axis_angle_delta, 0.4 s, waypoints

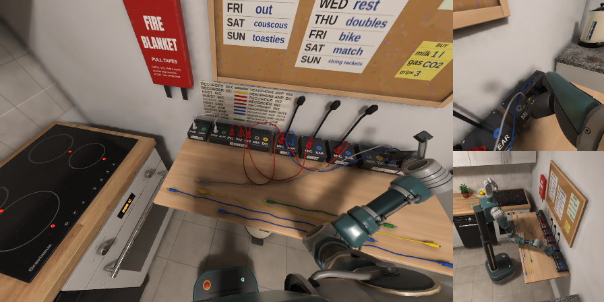R 431 -667 1033, 71 0 -70, 4 -100 4, 2, tips 15 35 124, 16 59 126, 7 45 64, -10 43 56, -22 42 52. Base. Head -7 52. Camera 127 -15 1537, 62 -7 -78, -12 -99 0

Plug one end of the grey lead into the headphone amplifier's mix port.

position: 0.4 0.0 0.0; rotation: 0.41 -0.91 0.00 0.6; gripper: 0.0; thumb: 0.2 0.9 -0.3; index: 0.2 -1.0 -0.3; middle: 0.0 0.0 0.0; ring: 0.0 -0.1 0.0; little: 0.0 0.0 0.0
base: 0.0 0.0 0.0
